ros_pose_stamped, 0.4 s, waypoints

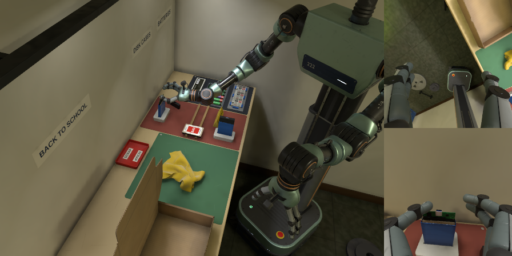R 458 -635 149, 63 -78 -9, -77 -63 11, 57, tips 0 -36 133, 12 34 134, -12 43 145. L 656 237 319, 0 0 -100, 0 -100 0, 126, tips 0 75 145, 12 -74 147, -12 -74 147. Base. Camera 1181 445 1090, -49 -56 -67, -79 62 6
right_pose: {position: {x: 0.4581, y: -0.6354, z: 0.1485}, orientation: {x: 0.682, y: -0.282, z: 0.592, w: 0.323}}
right_gripper: {position: 0.0569}
right_thumb: {thumb_x: 0.0000, thumb_y: -0.0357, thumb_z: 0.1334}
right_index: {index_x: 0.0115, index_y: 0.0339, index_z: 0.1337}
right_middle: {middle_x: -0.0115, middle_y: 0.0427, middle_z: 0.1454}
left_pose: {position: {x: 0.6562, y: 0.2373, z: 0.3186}, orientation: {x: -1.000, y: 0.000, z: 0.001, w: 0.000}}
left_gripper: {position: 0.1261}
left_thumb: {thumb_x: 0.0000, thumb_y: 0.0751, thumb_z: 0.1454}
left_index: {index_x: 0.0115, index_y: -0.0741, index_z: 0.1465}
left_middle: {middle_x: -0.0115, middle_y: -0.0741, middle_z: 0.1465}
base: {forward: 0.0000, left: 0.0000, turn_left: 0.000}

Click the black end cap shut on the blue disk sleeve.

right_pose: {position: {x: 0.4350, y: -0.6395, z: 0.1315}, orientation: {x: 0.776, y: -0.214, z: 0.583, w: 0.105}}
right_gripper: {position: 0.0323}
right_thumb: {thumb_x: 0.0000, thumb_y: -0.0267, thumb_z: 0.1294}
right_index: {index_x: 0.0115, index_y: 0.0206, index_z: 0.1307}
right_middle: {middle_x: -0.0115, middle_y: 0.0226, middle_z: 0.1309}
left_pose: {position: {x: 0.6568, y: 0.2372, z: 0.3183}, orientation: {x: -1.000, y: 0.000, z: 0.001, w: 0.000}}
base: {forward: 0.0001, left: 0.0005, turn_left: 0.000}
